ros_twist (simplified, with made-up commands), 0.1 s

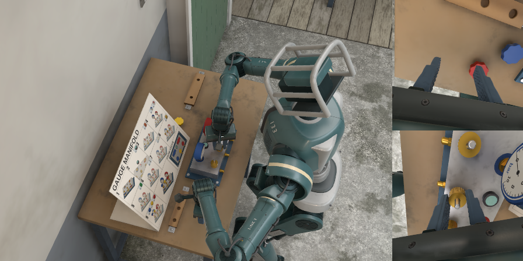R 313 1 75, 0 1 -100, 91 41 0, 27. L 295 285 62, 0 0 -100, 8 -100 0, 56. Base. Camera 80 984 1784, 17 -51 -85, -95 -30 -1

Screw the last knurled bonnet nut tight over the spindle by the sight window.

right_twist: {linear: {x: 0.000, y: 0.000, z: 0.000}, angular: {x: 0.00, y: 0.00, z: 0.00}}
right_gripper: {position: 0.042}
left_twist: {linear: {x: 0.000, y: 0.000, z: 0.000}, angular: {x: 0.00, y: 0.00, z: 0.00}}
left_gripper: {position: 0.056}
cmd_vel: {linear: {x: 0.000, y: 0.000}, angular: {z: 0.00}}
